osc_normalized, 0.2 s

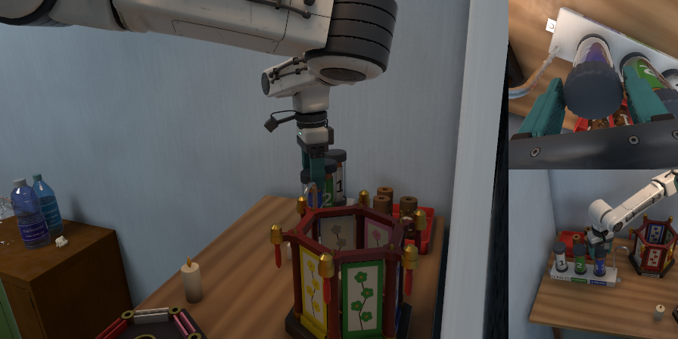R 576 423 179, 0 0 -100, -38 93 0, 64. Base. Camera 701 -395 490, -29 90 -32, 96 28 -9

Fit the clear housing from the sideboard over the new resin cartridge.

[0.000, 0.000, 0.000, 0.000, 0.000, 0.000, -0.42, 0.000, 0.000, 0.000]
